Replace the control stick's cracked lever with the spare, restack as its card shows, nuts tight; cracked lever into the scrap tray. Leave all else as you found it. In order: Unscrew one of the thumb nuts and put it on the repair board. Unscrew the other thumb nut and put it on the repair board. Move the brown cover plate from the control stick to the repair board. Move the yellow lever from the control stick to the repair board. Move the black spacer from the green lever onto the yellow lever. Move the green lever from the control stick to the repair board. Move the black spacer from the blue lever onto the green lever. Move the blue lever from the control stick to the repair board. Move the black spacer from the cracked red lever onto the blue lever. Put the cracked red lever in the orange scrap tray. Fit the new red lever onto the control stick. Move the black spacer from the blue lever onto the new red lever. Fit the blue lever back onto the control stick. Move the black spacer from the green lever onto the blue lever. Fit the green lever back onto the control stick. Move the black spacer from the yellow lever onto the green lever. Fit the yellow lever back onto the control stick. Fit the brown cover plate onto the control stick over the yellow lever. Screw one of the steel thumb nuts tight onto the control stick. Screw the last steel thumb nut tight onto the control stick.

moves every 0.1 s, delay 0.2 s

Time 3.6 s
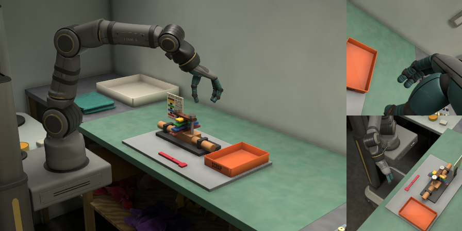C520 R524607579499600500599501517040t513514605i520565605m505567605e424564591

R517525562499535498500
R507525564499535498500
R497524564500535499500
R489523563500534499500
R480521560500532499500
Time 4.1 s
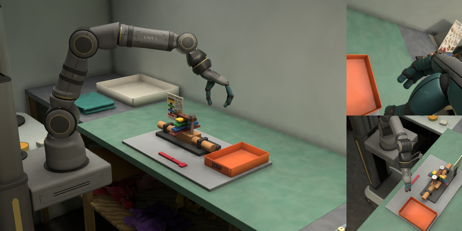C520 R535619606499600500593501463038t512514604i520565606m505565605e433567601

R473521558500530499500
R468519556500528499500
R466518553500526500500
R468516546500522500500
R473515538500518500500
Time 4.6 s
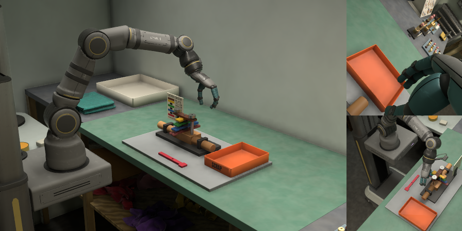C520 R526627628500600500571500429038t512514604i520565606m505565605e436570610

R482515525500513500500
R490515515
R496511506
R498506502
hold
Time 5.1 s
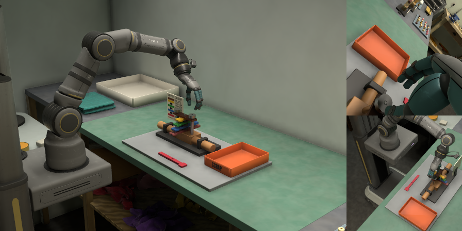C520 R516634644500600500551500414038t512514604i520565606m505565605e438574619

hold
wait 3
R501500499500501500500
R501499498
hold
R501499499
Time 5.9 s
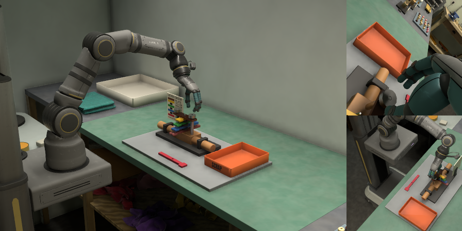C520 R516635644500600500550500413038t512514604i520565606m505565605e439574619

hold
R501500500
hold
R500501500
R500507499
R499513499
R499518499
